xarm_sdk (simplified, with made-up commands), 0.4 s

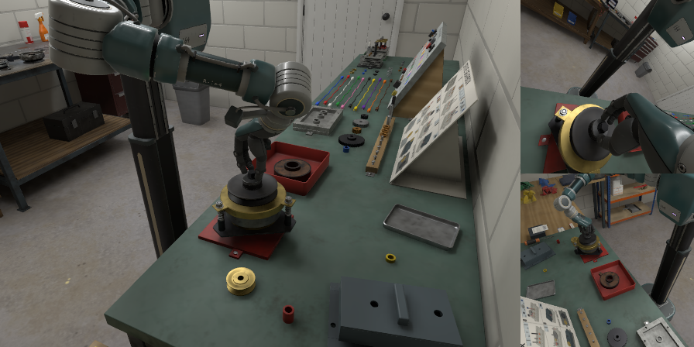R 423 -273 163, 1 1 -100, -86 51 0, 25, tips 15 27 124, 24 67 125, 6 67 125, -10 40 66, -22 39 60. Base. Camera 713 -849 534, -37 78 -51, 91 42 -2
arm.set_servo_cartesian([423.0, -272.9, 162.9, -179.9, 0.6, -120.4])
arm.set_gripper_position(224)
arm.move_thumb(14.6, 26.6, 124.4)
arm.move_index(23.9, 66.7, 125.5)
arm.move_middle(5.9, 67.2, 125.2)
arm.move_ring(-9.5, 40.1, 66.3)
arm.move_little(-21.5, 38.9, 59.9)
base.move(0.0, 0.0, 0.0)

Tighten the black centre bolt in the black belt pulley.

arm.set_servo_cartesian([423.4, -271.9, 162.7, -180.2, -0.2, -69.5])
arm.set_gripper_position(103)
arm.move_thumb(14.7, 34.0, 124.4)
arm.move_index(24.0, 58.2, 125.6)
arm.move_middle(5.9, 60.2, 125.3)
arm.move_ring(-9.6, 40.1, 66.4)
arm.move_little(-21.4, 38.9, 59.9)
base.move(-0.1, 0.1, 0.0)
